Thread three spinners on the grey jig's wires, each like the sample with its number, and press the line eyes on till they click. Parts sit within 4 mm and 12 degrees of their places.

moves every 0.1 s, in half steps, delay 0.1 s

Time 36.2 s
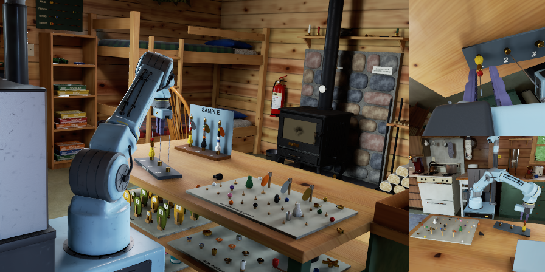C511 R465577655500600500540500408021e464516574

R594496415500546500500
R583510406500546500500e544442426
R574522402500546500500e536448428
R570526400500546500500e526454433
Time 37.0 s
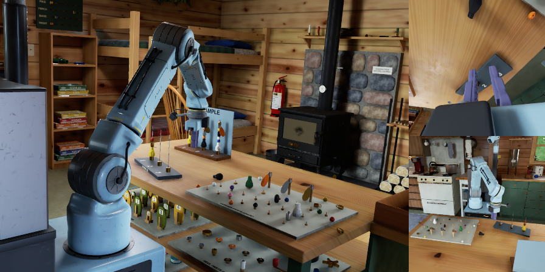C511 R499583616500600500473500404021e479495546

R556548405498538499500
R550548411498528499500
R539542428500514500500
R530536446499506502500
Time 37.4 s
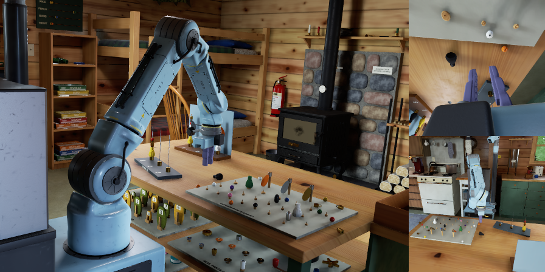C511 R511593595500600500446500416021e482492538

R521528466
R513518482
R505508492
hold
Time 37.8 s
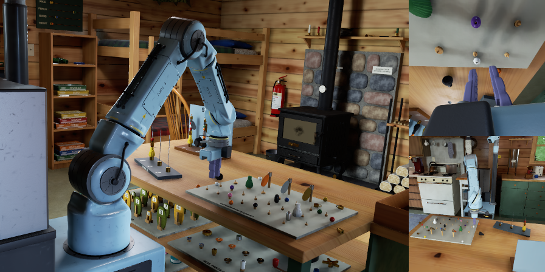C511 R516599587500600500444500417021e486493536

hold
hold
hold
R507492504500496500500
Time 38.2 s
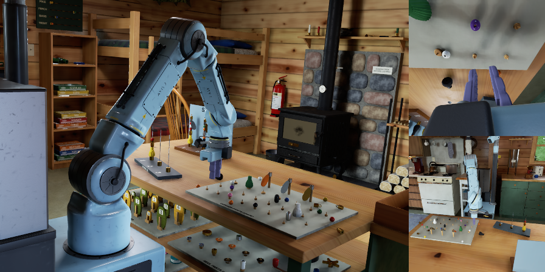C511 R516600586500600500444500417021e486493536

R514486509500488500500
R525486516500474500500
R537494524500462500500
R540502523500462500500e537522502
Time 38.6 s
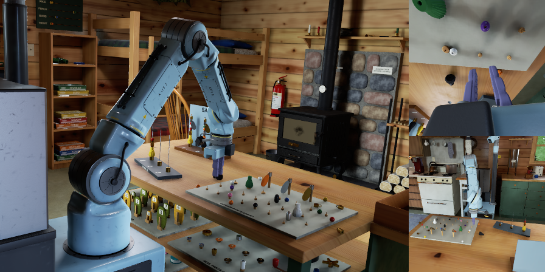C511 R519597588500600500453500412021e487493535

R535506520502466501500
R525510513500480500500
R515512510500492500500
R507508507
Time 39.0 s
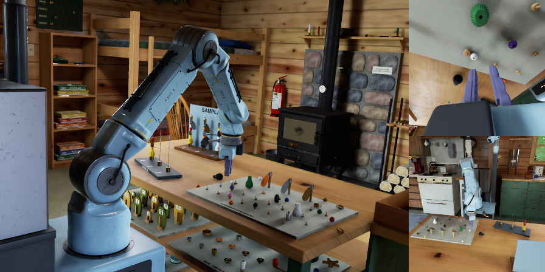C511 R527598592500600500475499403021e494498537

hold
hold
hold
R500496500500490500500
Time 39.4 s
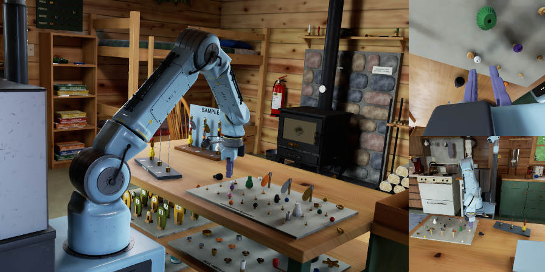C511 R528599593500600500476500403021e495499537

R500494500500480500500
R500494500500466500500
R500496500500452500500
R501500503500444500500
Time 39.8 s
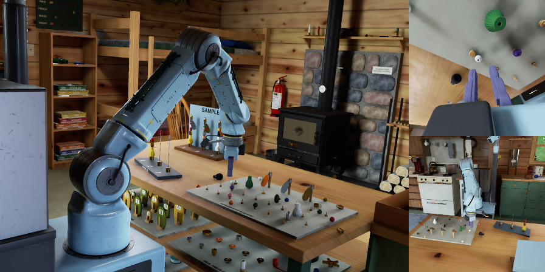C511 R528598593500600500496500400021e496499536

R501502503500444500500
R501504503500448500500
R501504503500460500500
R502504504500474500500
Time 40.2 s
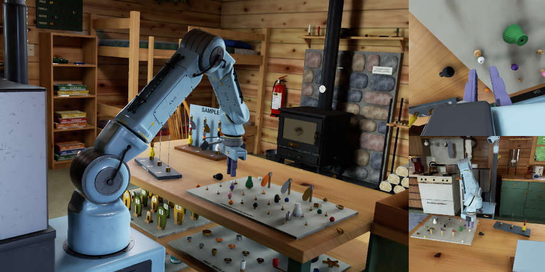C511 R528599594500600500535500406021e498500535

R501504503500484500500
R502502501
hold
R500500500
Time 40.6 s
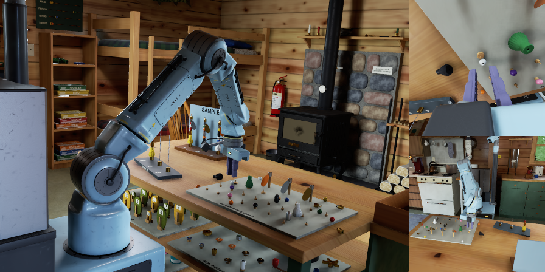C511 R528599594500600500544500410021e500501535

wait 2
R499506494
R499514490
R500524493
R499528497
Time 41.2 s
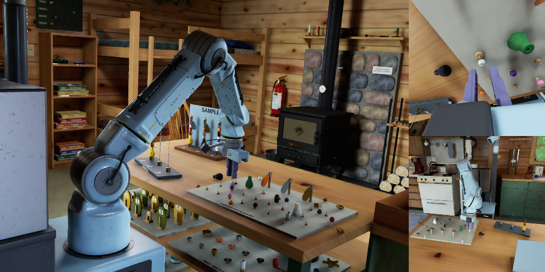C511 R528601593500600500544500410021e500501534

R500522500e513512501
R501512498
R501506498
hold
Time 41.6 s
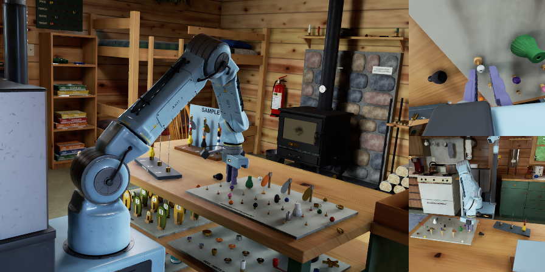C511 R528605593500600500544500410021e502503535

hold
R500500500500500500489
hold
R501500498
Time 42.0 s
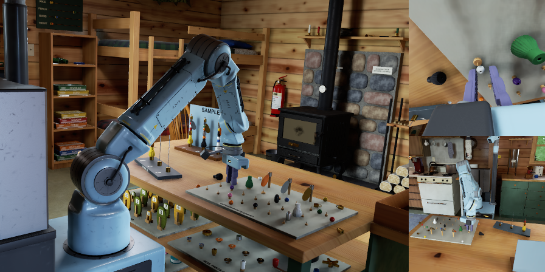C511 R528606593500600500544500410020e502504535

hold
hold
R500500500500500500497
hold
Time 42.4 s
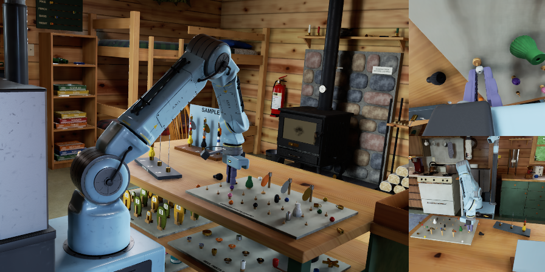C511 R528606593500600500544500410012e502503535

hold
R499484502
R493464507
R471446524
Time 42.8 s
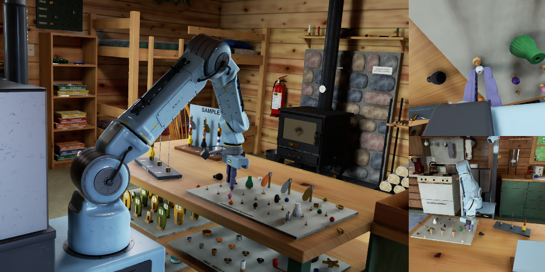C511 R528604593500600500544500410012e502503535

R446434544
R428436558
R417438568
R413446573
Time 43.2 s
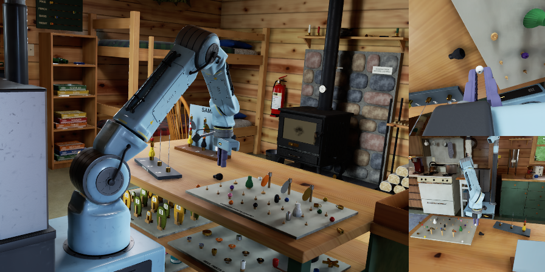C511 R518591601500600500544500410012e493498536

R412452572
R410456575e462502537
R410458575501500498500e463508540
R410462575
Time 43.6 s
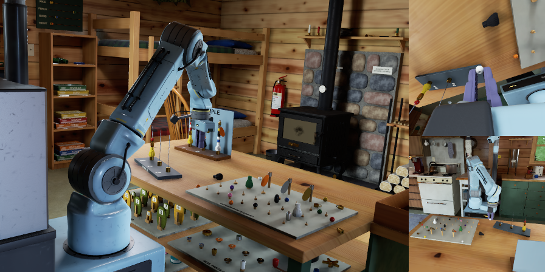C511 R498580617500600500544500410012e484496544

R404464576
R407468576
R409472577
R411476574
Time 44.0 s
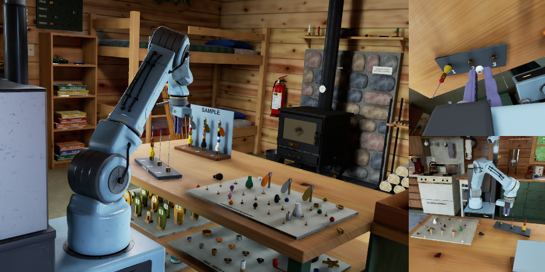C511 R478572633501600500544499410012e474500555

R417482568
R430488558
R445494546
R462498530
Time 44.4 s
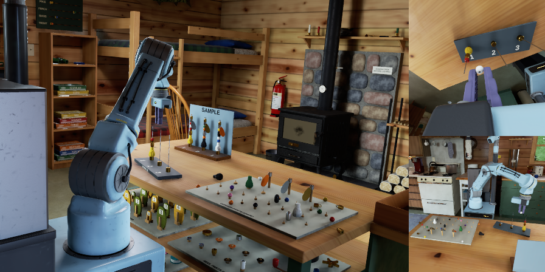C511 R460568648501600500544499410012e463508567

R477500518
R490500508
R498500503
hold
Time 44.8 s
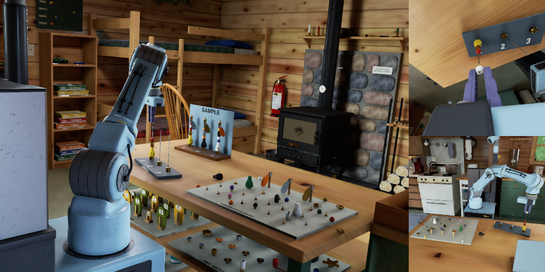C511 R454568653501600500544499410012e459512572

hold
R500506500
R500510500
R500510500
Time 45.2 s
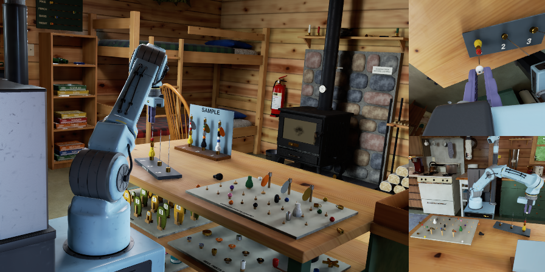C511 R454568653501600500544500410012e459512572

R500508500
R500510500
R500514500
R500520500e512504500
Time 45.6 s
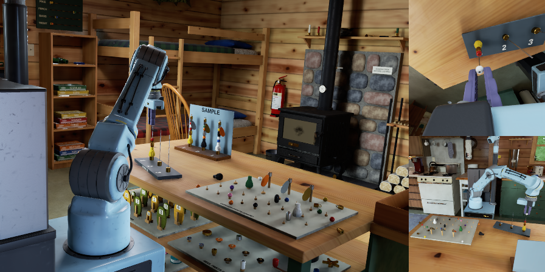C511 R454571653501600500544500410012e460512572

R500530500
R503540499
R500542500
R500532500
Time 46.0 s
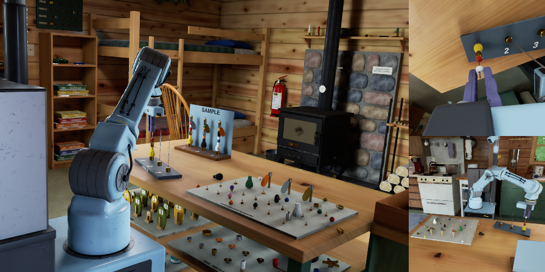C511 R455578653501600500544500410012e462514573

R500524500
hold
hold
R500500500
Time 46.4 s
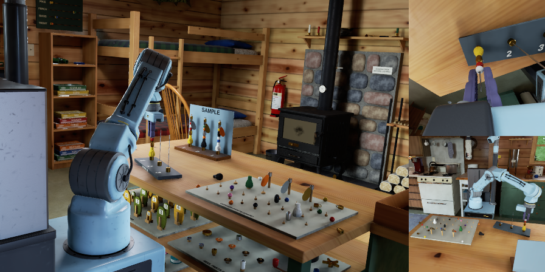C511 R455582653501600500544500410012e462515574

hold
R500500500500500500509
hold
hold
hold
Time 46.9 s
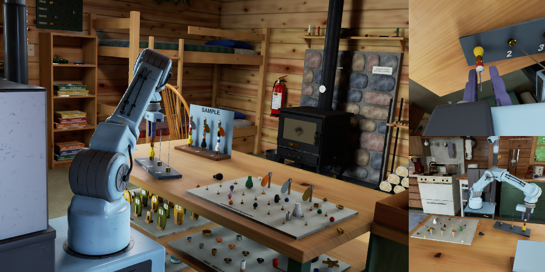C511 R455582653501600500544500410021e462515574

R502498501
R507490507
R520478513
R546464506
